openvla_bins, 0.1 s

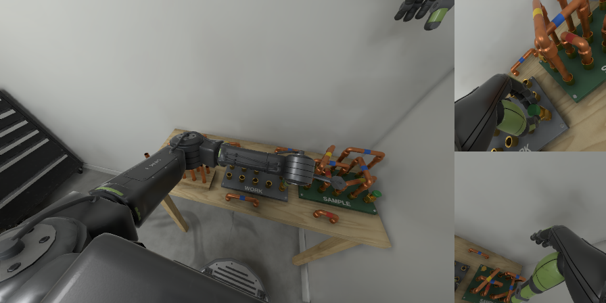R 341 -242 271, 0 68 73, 36 -69 63, 96, tips 15 -12 123, 21 106 124, 4 106 125, -13 107 122, -28 104 102. L 221 107 567, 0 67 74, -37 68 -63, 17, tips 15 -30 124, 23 -62 125, 6 -61 125, -10 -40 64, -21 -39 57. Base. Camera 559, 0 -68 -74

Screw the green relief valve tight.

128 128 128 128 128 128 255 128 128 128 128 128 128 128 128 128 128 128 128 128 128 128 128 128 128 128 156 159 4 128 129 128 128 128 128 128 128 128 128 128 127 128 127 126 128 128 128
